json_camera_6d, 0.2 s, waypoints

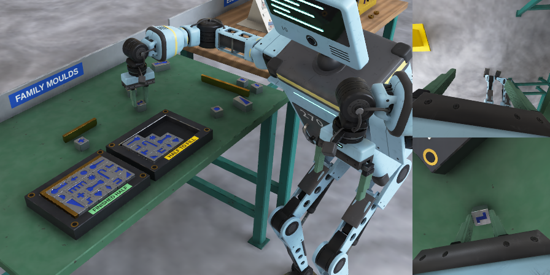R -245 -133 1867, 0 82 57, -86 29 -42, 35. L 296 95 1123, 0 82 57, -60 -46 65, 110. Base. Camera 997, 0 -82 -57
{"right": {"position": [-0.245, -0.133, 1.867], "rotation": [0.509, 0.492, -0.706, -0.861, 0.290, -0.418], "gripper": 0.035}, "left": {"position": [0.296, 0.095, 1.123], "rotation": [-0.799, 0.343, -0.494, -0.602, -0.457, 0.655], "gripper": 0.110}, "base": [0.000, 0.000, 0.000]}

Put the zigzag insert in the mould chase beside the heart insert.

{"right": {"position": [-0.246, -0.143, 1.860], "rotation": [0.505, 0.494, -0.708, -0.863, 0.289, -0.414], "gripper": 0.025}, "left": {"position": [0.296, 0.095, 1.123], "rotation": [-0.799, 0.343, -0.494, -0.602, -0.457, 0.655], "gripper": 0.110}, "base": [0.000, 0.000, 0.000]}
